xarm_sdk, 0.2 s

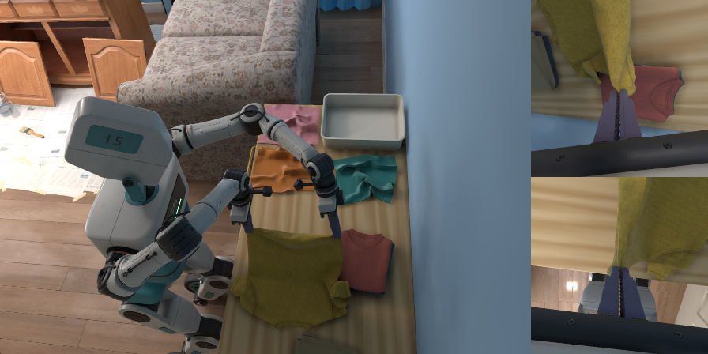R 340 50 178, 0 -2 -100, 0 -100 2, 3. L 626 52 176, 21 -32 -92, 0 94 -33, 3. Base. Camera 656 -701 1493, -18 58 -79, 98 14 -11
right.set_servo_cartesian([340.1, 49.9, 178.0, 178.7, -0.2, 0.0])
right.set_gripper_position(23)
left.set_servo_cartesian([626.2, 52.5, 176.1, -160.3, 11.2, -176.0])
left.set_gripper_position(21)
base.move(0.0, 0.0, 0.0)

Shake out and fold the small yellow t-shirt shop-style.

right.set_servo_cartesian([339.9, 65.6, 162.7, 180.9, -0.3, 0.0])
right.set_gripper_position(4)
left.set_servo_cartesian([626.8, 67.6, 161.3, -164.1, 10.8, -176.7])
left.set_gripper_position(14)
base.move(-0.1, 0.0, 0.0)
